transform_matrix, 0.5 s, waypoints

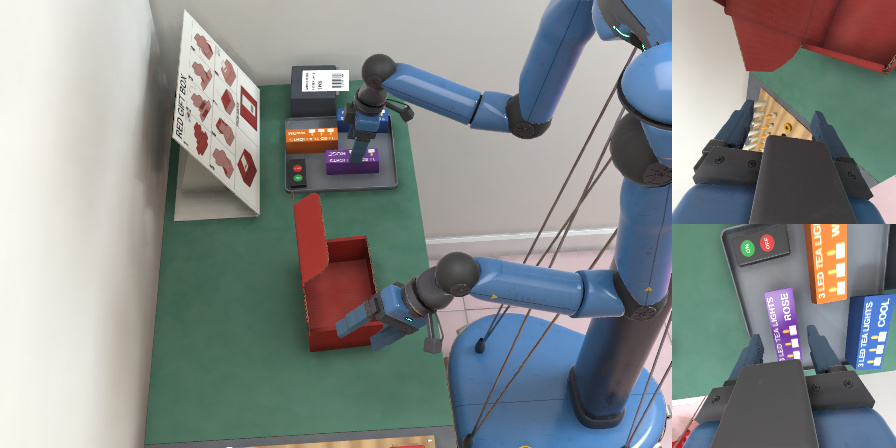R 466 -352 77, 24 0 -97, -1 -100 0, 64. L 494 215 174, 74 6 -68, -67 -11 -74, 82. Base. Camera 549 1071 1529, -1 -64 -77, -100 5 -3
right matrix: 0.972 -0.013 0.236 0.466 -0.013 -1.000 -0.002 -0.352 0.236 -0.001 -0.972 0.077; gripper: 0.064
left matrix: 0.113 -0.668 0.736 0.494 -0.993 -0.107 0.055 0.215 0.042 -0.737 -0.675 0.174; gripper: 0.082
base: 0.000 0.000 0.000

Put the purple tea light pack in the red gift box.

right matrix: 0.971 -0.010 0.238 0.467 -0.009 -1.000 -0.006 -0.350 0.238 0.003 -0.971 0.077
left matrix: 0.065 -0.666 0.743 0.494 -0.998 -0.040 0.052 0.221 -0.005 -0.745 -0.667 0.177
